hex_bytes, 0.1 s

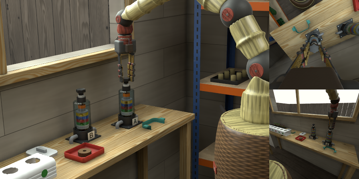R -51 460 2012, 0 100 0, -86 0 -50, 36. Base. Camera 695, -1 25 97, 100 2 0

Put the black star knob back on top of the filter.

800800800803800A8ECA8800800800
